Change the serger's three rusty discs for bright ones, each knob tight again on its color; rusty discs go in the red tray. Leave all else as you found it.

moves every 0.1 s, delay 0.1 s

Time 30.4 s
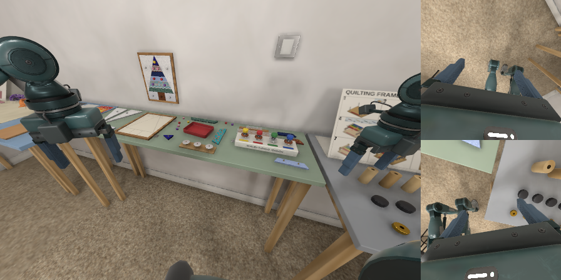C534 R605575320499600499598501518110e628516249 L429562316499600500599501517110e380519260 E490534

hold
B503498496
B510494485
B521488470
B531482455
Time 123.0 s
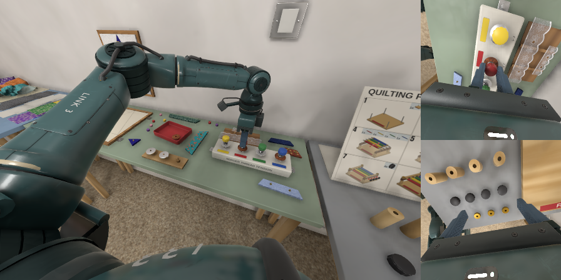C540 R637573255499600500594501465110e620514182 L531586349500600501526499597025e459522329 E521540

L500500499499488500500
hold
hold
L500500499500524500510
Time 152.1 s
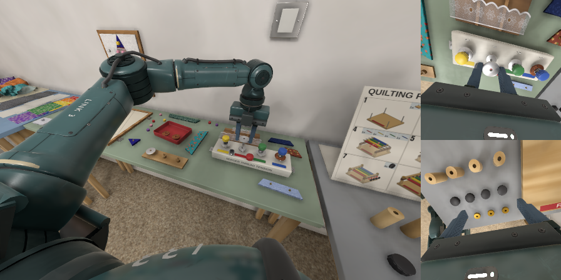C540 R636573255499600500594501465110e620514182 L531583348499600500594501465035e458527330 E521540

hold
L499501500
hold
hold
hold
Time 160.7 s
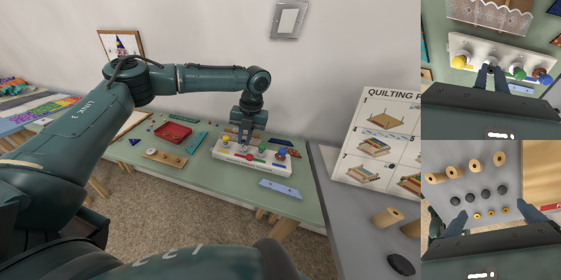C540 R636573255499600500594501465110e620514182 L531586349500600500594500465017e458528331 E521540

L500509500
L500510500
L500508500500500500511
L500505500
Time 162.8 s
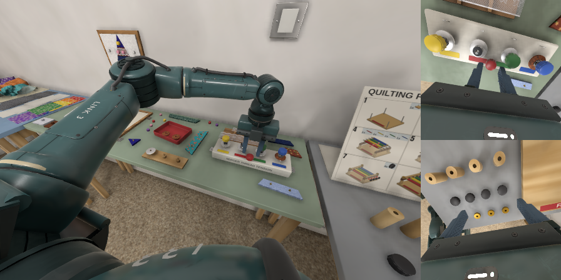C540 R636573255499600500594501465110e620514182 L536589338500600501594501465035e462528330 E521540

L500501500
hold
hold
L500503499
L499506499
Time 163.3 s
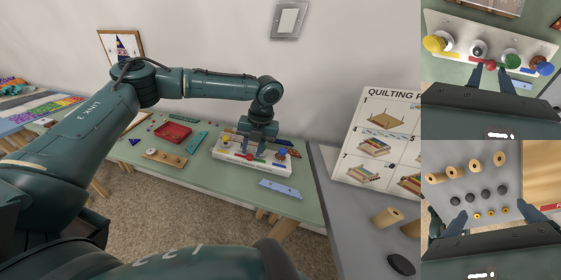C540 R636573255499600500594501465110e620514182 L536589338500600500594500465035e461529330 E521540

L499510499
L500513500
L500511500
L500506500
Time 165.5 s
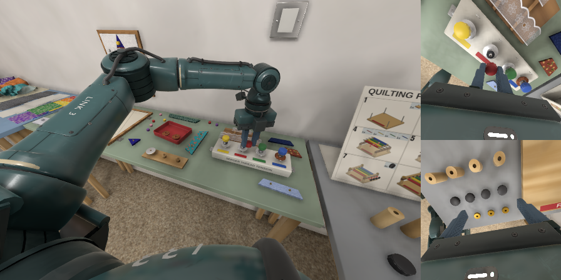C540 R636573255499600500594501465110e620514182 L533583344500600501598500520024e459525330 E521540

L496502509500481500500
L499504503500482500500
L500503500500488500500
Le501496499
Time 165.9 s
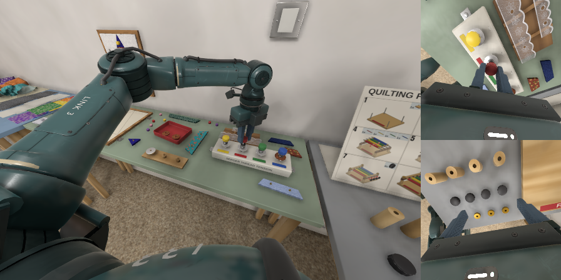C540 R637573255499600500594501465110e620514182 L531583349500600500588500547024e458525330 E521540

L500500500
hold
hold
L500501500
L500503500
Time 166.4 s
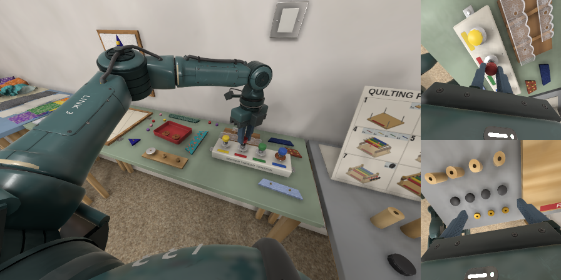C540 R636573255499600500594501465110e620514182 L531583348500600500586500550024e458524330 E521540

L500504500
L500504500
L500504500
L500504500
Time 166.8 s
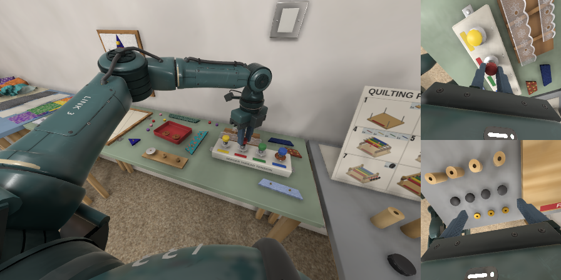C540 R636573255499600500594501465110e620514182 L531585348500600500586500550024e458525330 E521540

L500503500
hold
hold
L500501500500522500500
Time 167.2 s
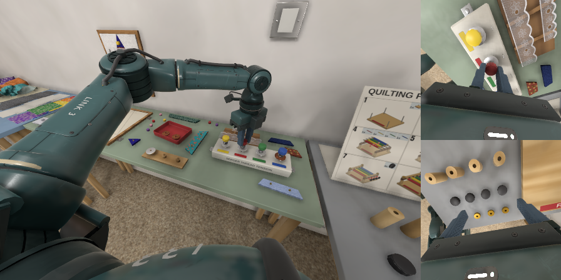C540 R636573255499600500594501465110e620514182 L531586348500600501586500550024e458525330 E521540

L499501500500545500500
L500501501500554500500e500504501
L500501501500555500500
L500501501501554500500
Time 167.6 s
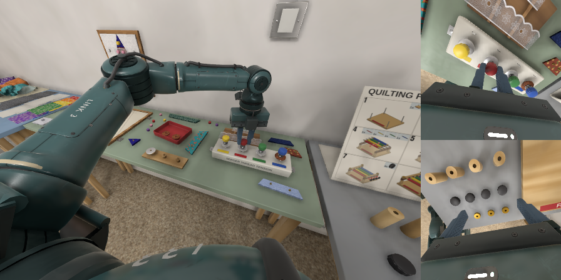C540 R637573255499600500594501465110e620514182 L531586348500600500600500491024e458527331 E521540

L500501501501555500500
L501501501500555500500e501505501
L501501501500554500500
L501501501501554499500
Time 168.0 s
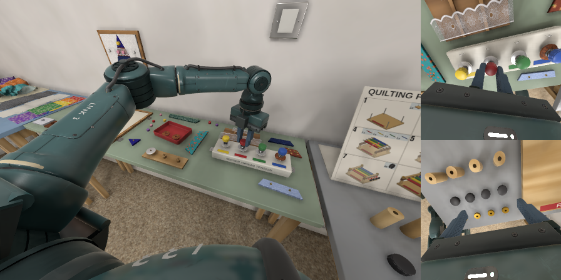C540 R637573255499600500594501465110e620514182 L531586349499600500562501422024e458530331 E521540

L501501501500554499500e500504501
L501501501500555500500
L502501500501555499500
L502501500500555499500e499502500
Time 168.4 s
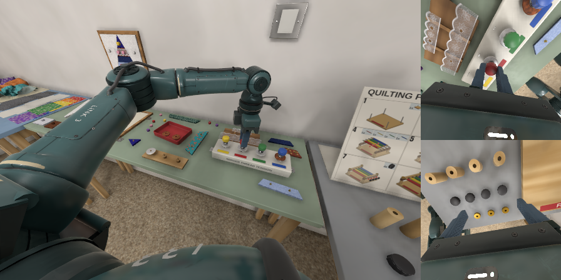C540 R637573255499600500594501465110e620514182 L531586349499600500487500401024e458532331 E521540

L502501500500555500500
L501501500500555500500
L501501499500552499500
L501501499500539499500e499500500
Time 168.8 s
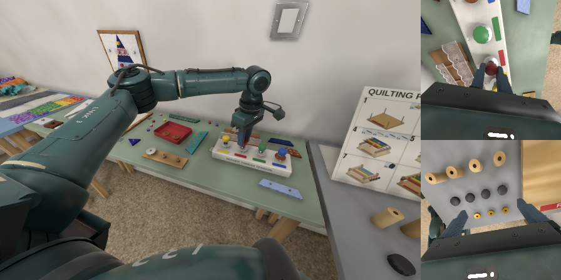C540 R636573255499600500594501465110e620514182 L531586349499600500420500440024e458533332 E521540

L501501499500527500500
L501501499500520500500
L501501499500518500500
L501501499500518500500
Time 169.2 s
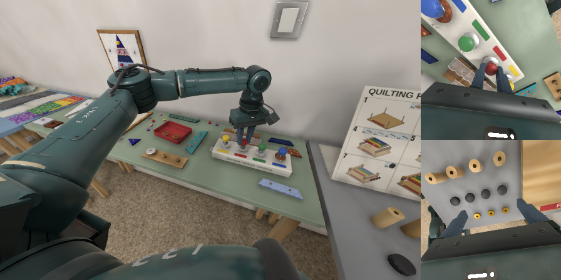C540 R637573255499600500594501465110e620514182 L531586349499600501403500476024e458533332 E521540

L500501499500521500500
L500501499500533500500
L500501499500546500500e498501500
L500501499500553500500
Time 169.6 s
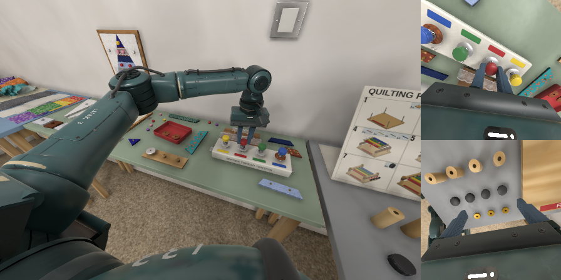C540 R636573255499600500594501465110e620514182 L531586349499600501402499518024e458534332 E521540

L500501499500554500500
L500501499500554500500
L499501499500551500500e498500500
L499501499500533500500
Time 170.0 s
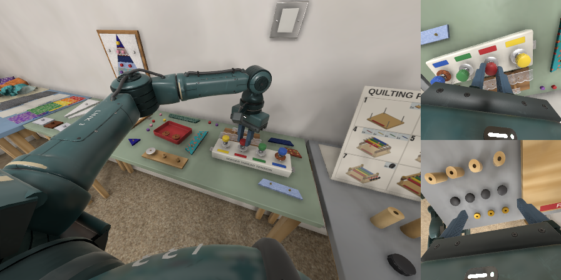C540 R636573255499600500594501465110e620514182 L531586349500600501444499583024e458536332 E521540

L499500499500512500500
hold
hold
L500500500500500500500
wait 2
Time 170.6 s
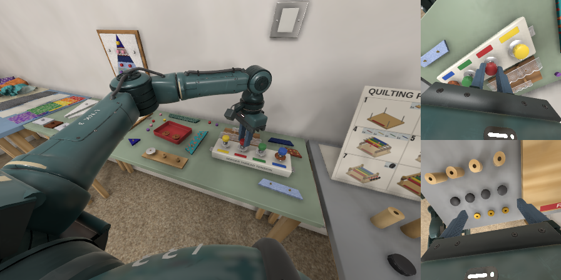C540 R636573255499600500594501465110e620514182 L531586349500600501461499592024e458535332 E521540

hold
L499500500500476500510
L499500500500453500500
L499500500500444500500e500497500
L500500500500444500500
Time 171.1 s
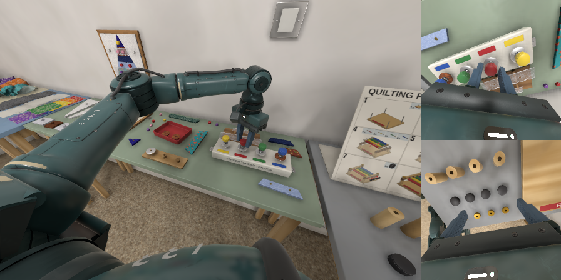C540 R636573255499600500594501465110e620514182 L531586349499600501433499574034e458535332 E521540

L500500500500444500500e498495499
L500501500500444500500
L500500500500444500500
L500500500500444500500e499495499
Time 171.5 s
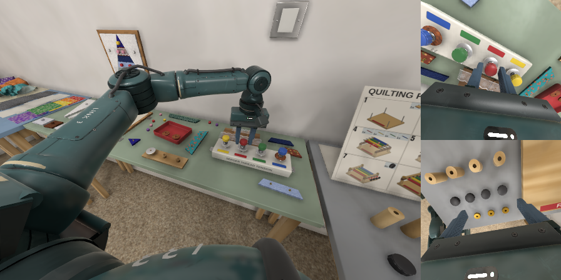C540 R636573255499600500594501465110e620514182 L531586349500600501400500501034e458533332 E521540

L500500500500444500500
L500499500500444500500
L500500499499444500500e499495499
L500500500500443500500
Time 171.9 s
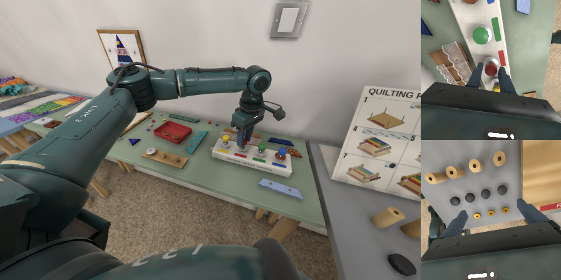C540 R636573255499600500594501465110e620514182 L531586349500600501432500427034e458532331 E521540

L500500500500444500500
L500500500500444500500
L500500500500444500500e500495499
L500500500500443500500
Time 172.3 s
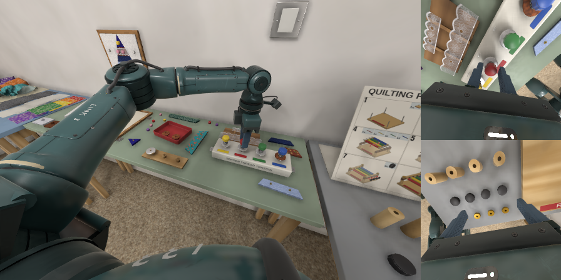C540 R637573255499600500594501465110e620514182 L531586349500600501508501400034e458531331 E521540

L500500500500444500500
L500500500500444500500e501495499
L500500500500443500500
L500500500500444500500e500492498
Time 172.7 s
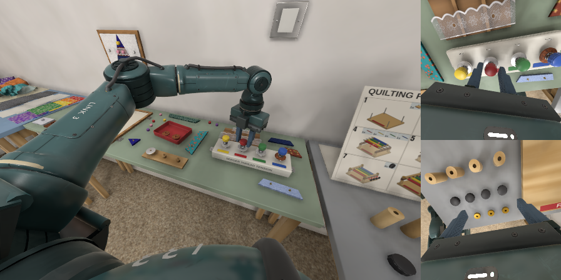C540 R637573255499600500594501465110e620514182 L531586349499600501580501440034e458528331 E521540

L500500500500444499500
L500499500500444500500
L500500500499444500500e501493498
L500500500500451500481
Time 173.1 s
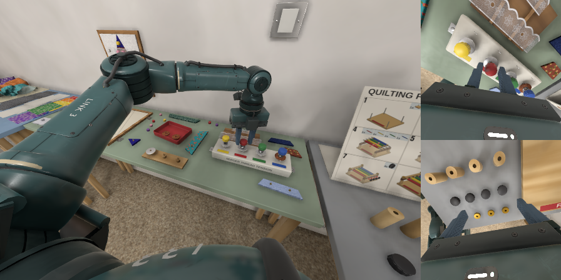C540 R636573255499600500594501465110e620514182 L531586349499600501598500518034e458526330 E521540

L500500500500490500500
L500500500500532500500
L500500500500552500500e498506501
L500500500500557500500
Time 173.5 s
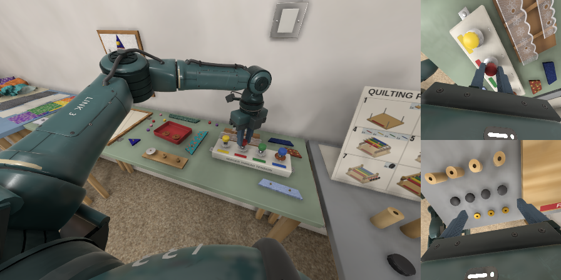C540 R636573255499600500594501465110e620514182 L531586349499600501594500535025e459526330 E521540

L500500500500557500500e499505501
L500500500500555500500
L500500500500541500500
L500500500500527500500
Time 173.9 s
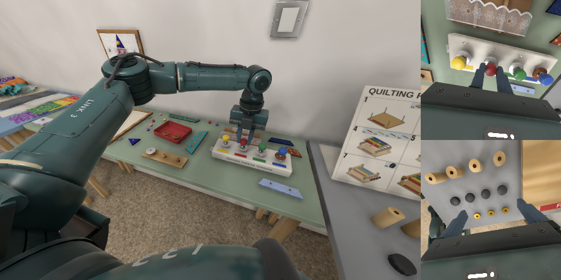C540 R636573255499600500594501465110e620514182 L531586349499600501589501455025e458527331 E521540

L500500500500520500500
L500500500500518500500e500499500
L500500500500518500500
L500500500500521500500
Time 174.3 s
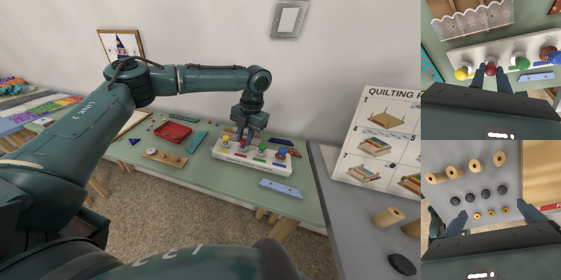C540 R637573255499600500594501465110e620514182 L531586349499600501568501427025e458529331 E521540

L500500500500534500500
L500500500500546500500e500504501
L500500500500540500500
L500500500500527500500
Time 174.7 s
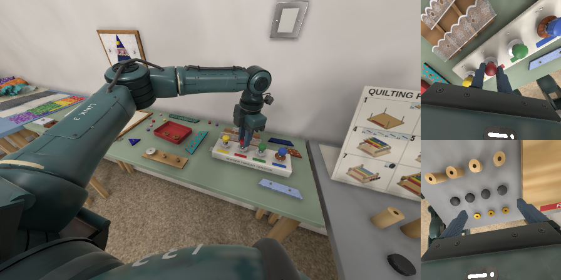C540 R636573255499600500594501465110e620514182 L531586349500600501526501403025e458530331 E521540

L500500500500520500500
L500500500500519500500
L500500500500518500500
L500500500500521500500e501500500
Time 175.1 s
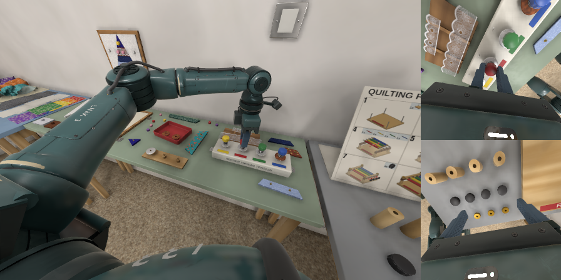C540 R636573255499600500594501465110e620514182 L531586349500600501491501400025e458531331 E521540

L500500500500534500500
L500500500500548500500e500501500
L500500500500555500500
L500500500500554500500
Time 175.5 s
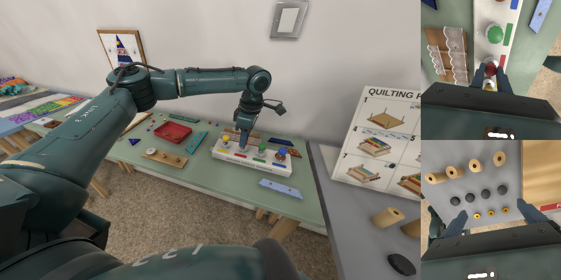C540 R636573255499600500594501465110e620514182 L531586349500600501445500416025e458532331 E521540

L500500500500540500500
L500500500500527500500e501499500
L500500500500521500500
L500500500500519500500
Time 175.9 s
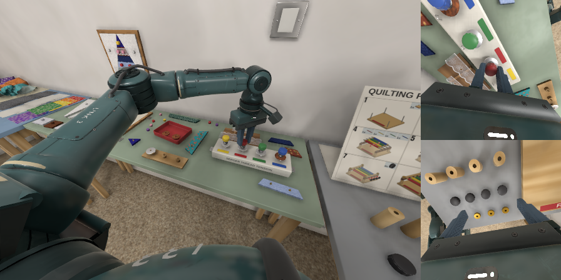C540 R637573255499600500594501465110e620514182 L531586349500600500407500464025e458533332 E521540

L500500500500518500500
L500500500500521500500
L500500500500534500500
L500500500500548500500e500501500
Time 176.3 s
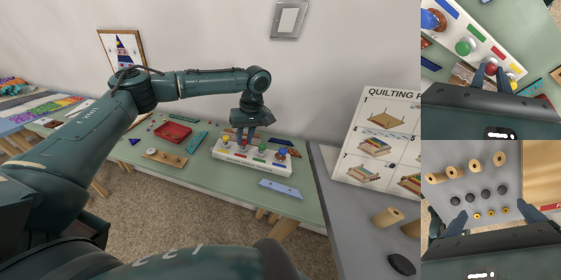C540 R637573255499600500594501465110e620514182 L531586349500600501400500492025e458534332 E521540

L500500500500555500500
L500500500500554500500
L500500500500541500500
L500500500500527500500e500499500
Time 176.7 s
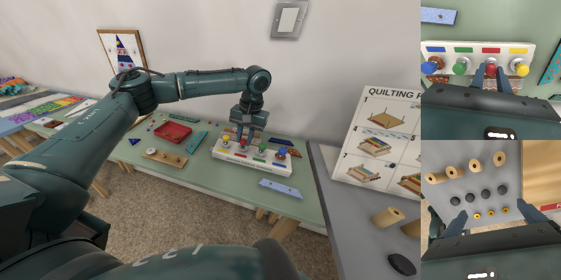C540 R636573255499600500594501465110e620514182 L531586349500600500421499562025e458535332 E521540

L500500500500520500500
L500500500500519500500
L500500500500519500500
L500500500500517500500
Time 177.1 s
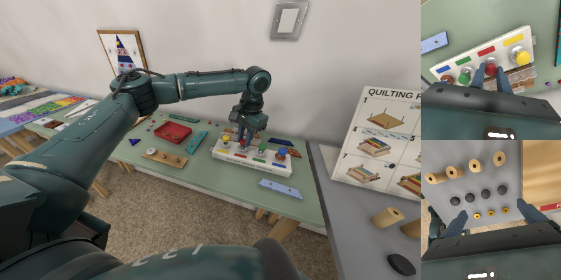C540 R637573255499600500594501465110e620514182 L531586349499600500448499585025e458535332 E521540

L500500500500511500500
hold
hold
L500500500500476500510e498496499
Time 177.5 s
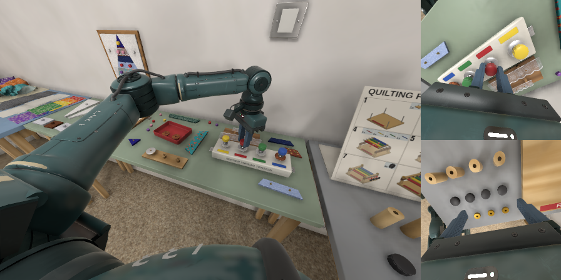C540 R636573255499600500594501465110e620514182 L531586349499600500463499593025e458536332 E521540

L500500500500453500509
L500500500500444500500
L500500500500444500500e500498500
L500500500500443500500
